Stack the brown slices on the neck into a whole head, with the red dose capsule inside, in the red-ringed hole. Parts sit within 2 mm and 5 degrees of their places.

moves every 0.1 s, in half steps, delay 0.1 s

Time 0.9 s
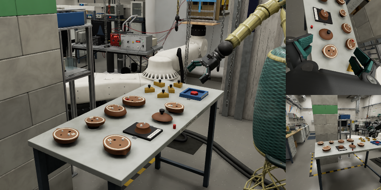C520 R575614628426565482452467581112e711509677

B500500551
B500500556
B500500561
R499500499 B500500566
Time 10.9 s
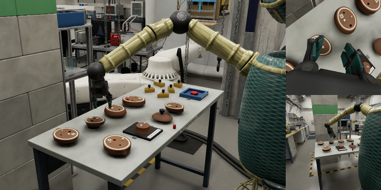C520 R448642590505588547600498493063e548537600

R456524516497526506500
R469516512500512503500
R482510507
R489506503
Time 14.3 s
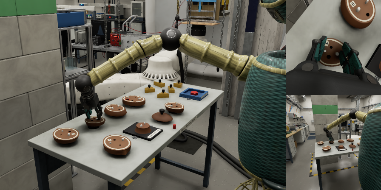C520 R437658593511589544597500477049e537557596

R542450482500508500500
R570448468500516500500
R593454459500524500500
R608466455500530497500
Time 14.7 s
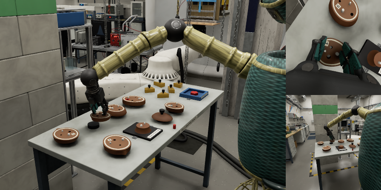C520 R448649588513589543595501469049e542546598

R614480452500530497500
R611490452499530499500
R597498458499524499500
R577502466499516499500
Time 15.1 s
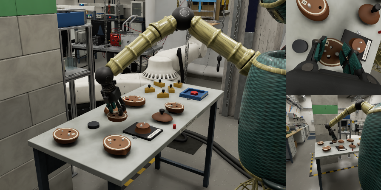C520 R472645578522589540587501450049e551532600

R553508477500510497500
R532508487500506497500
R517510494
R508508497
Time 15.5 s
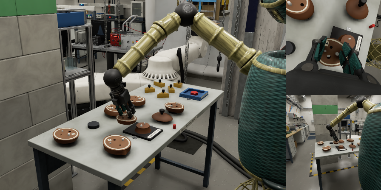C520 R482647574525589538583500445049e554528601

hold
hold
hold
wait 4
R511500500
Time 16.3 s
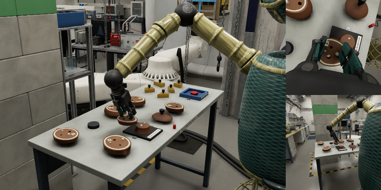C520 R483648574525589538583500444049e554528601

R524502501
R535500504
R541500504
R544502504
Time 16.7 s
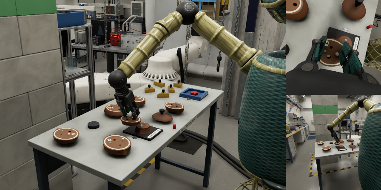C520 R488648574525589538583500445049e556526602

R545502502
R545500505
R544500504
R540502502
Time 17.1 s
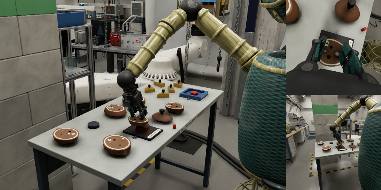C520 R498649575525589538583500445049e561522605

R534502502
R525502502
R516502501
R506506500
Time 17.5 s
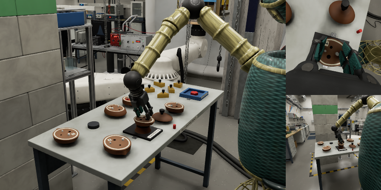C520 R505650576525589538583500445049e564520607

R501508499
R500510500
R500510500
R500508500
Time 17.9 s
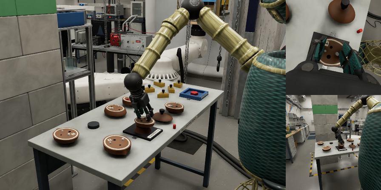C520 R505652576525589538583500444049e563520607

R500506500
R501504499
R501500499499500501500
hold
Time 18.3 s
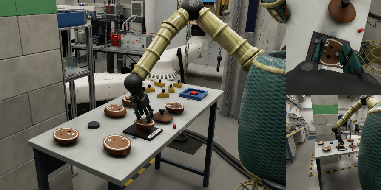C520 R505653576525589538583500444049e563521607

hold
R499500499
hold
hold
R500500500500500500515
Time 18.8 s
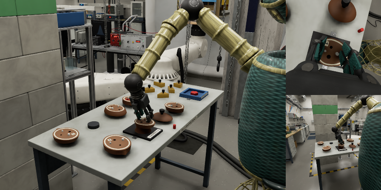C520 R505653576525589537583500444049e563521607

hold
hold
hold
hold
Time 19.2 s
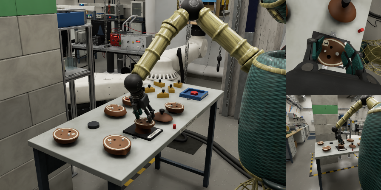C520 R505653576525589537583500444064e563521607

hold
R507488510
R516478524500496500500
R535476548500486500500
R549484570500474500500
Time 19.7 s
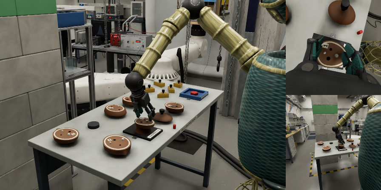C520 R507651579525589538584500445064e566519609

R555490584500460500500
R558494587501450499503e579480568
R555498584501446499500
R552500581500444500503
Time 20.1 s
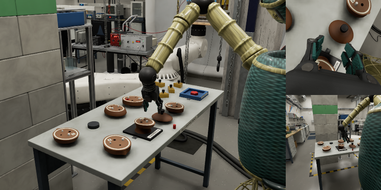C520 R518649596513589543596500471067e581514622

R551502580500442500500
R552504579500440500500
R552504579503440500500
R553504580503442500500
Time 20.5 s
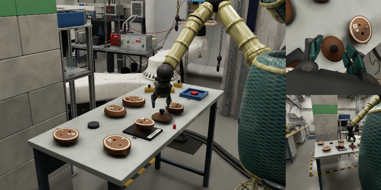C520 R529649613493590544599500515070e602513638

R555506581500446500500
R558508581500450500500
R556508574501460499500
R548506563501472499500
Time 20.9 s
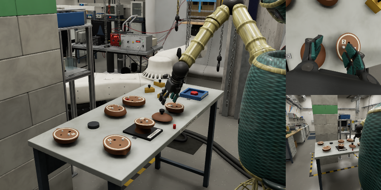C520 R541651631475589537584501554070e632518655

R532504545501484499500
R520502528
R512502517
R507500510501500501500
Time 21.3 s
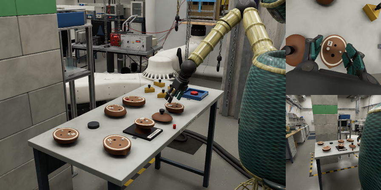C520 R549652642470589533575501566070e649523661

R504500504
hold
hold
R497498497
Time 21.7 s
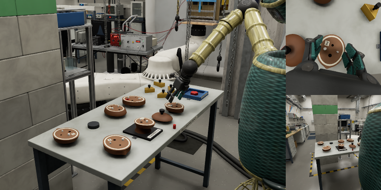C520 R550652643469589534575501566070e652523661

hold
hold
hold
R496512504499500499497
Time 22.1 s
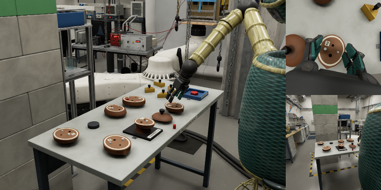C520 R550652643470589534575501566069e651523661

R494522506
R494526506
R497524503
R500516500
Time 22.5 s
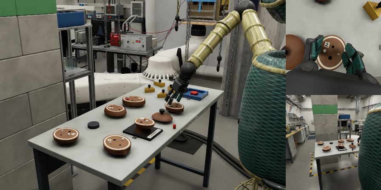C520 R549657644470589533575501566067e649525662

R500510497500498500500
R500504497
hold
hold
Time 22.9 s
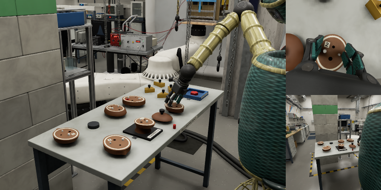C520 R549659644470589533575501566067e648527664

R500500500500500500460
R500498500500500500460
R500498500500500500460
R500498497500500500490
R500498497500500500490
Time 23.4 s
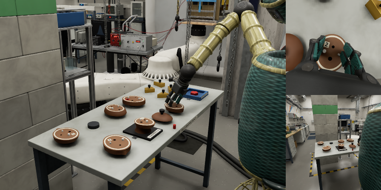C520 R549659644470589533575501566057e648527664

R500498497500500500490
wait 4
R499482496
R494464492
R481444473500498500500
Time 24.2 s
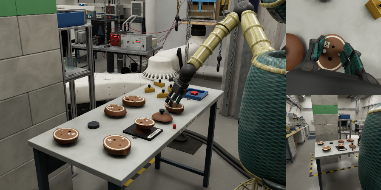C520 R549658644470589533575501566057e648526663

R468432452500496500500
R450434429500492500500
R438448412500490500500
R431464402500488500500
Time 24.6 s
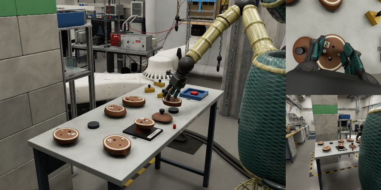C520 R542645635469589532573501569057e644517656

R429474401500488500500
R431482399500486500500
R428488396499486501500
R425494396499486501500
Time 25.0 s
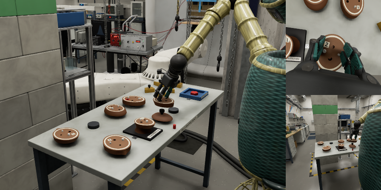C520 R527639614467589530566500575057e624509644

R427500398499486501500
R428504399499488501500
R432508403499490501500
R444512417500492500500
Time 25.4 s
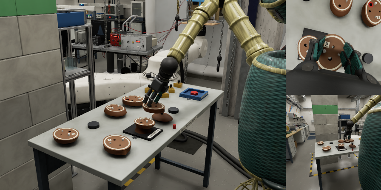C520 R512639591464589527559500581057e603506631

R455512437500494500500
R470510459
R484508476499498501500
R493506487
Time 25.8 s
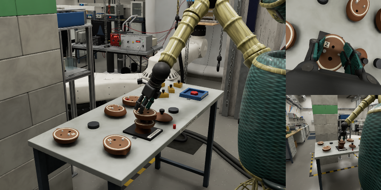C520 R502641577463589525556500583057e588507621

R497504494
R497502497
hold
hold
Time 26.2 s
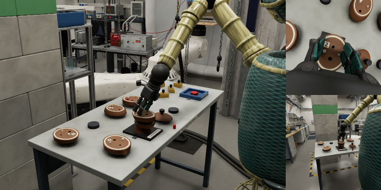C520 R500643575462589525555500583057e586508620

hold
R503502500
R503506500
R503508500
R501508499
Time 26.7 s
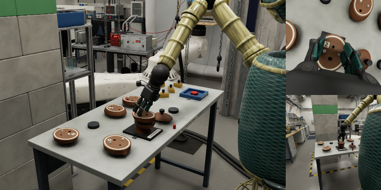C520 R501644575462589525555500583057e586509620

R501508499500498500500
R501508499
R500508500
R500508500
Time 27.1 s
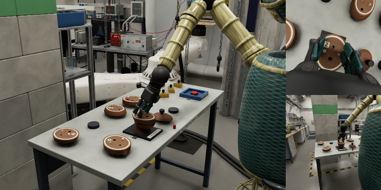C520 R501646575462589524555500584057e585510620

hold
hold
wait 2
R500498497
hold
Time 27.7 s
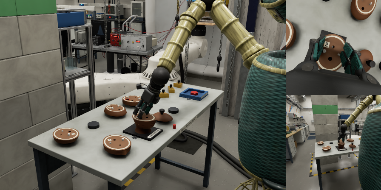C520 R501647576462589524555500584057e584510620

R501500499500500500515
hold
hold
hold
